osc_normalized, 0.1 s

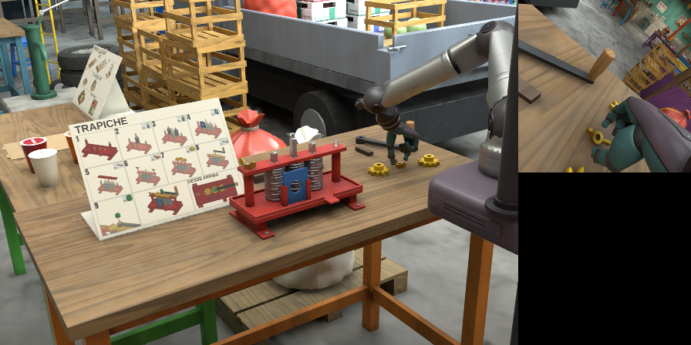R 586 -160 30, 0 0 -100, 4 -100 0, 21, tips 15 22 124, 15 73 125, 6 43 74, -10 40 66, -22 39 60. Base. Camera -736 1049 707, 81 -44 -37, -49 -87 -5

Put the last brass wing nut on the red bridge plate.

[0.002, -0.004, -0.009, 0.000, 0.000, 0.000, 0.56, 0.000, 0.000, 0.000, 0.000, 0.000, 0.000, 0.000, 0.000, 0.000, 0.000, 0.000, 0.000, 0.000, 0.000, 0.000, 0.000, 0.000, 0.000]
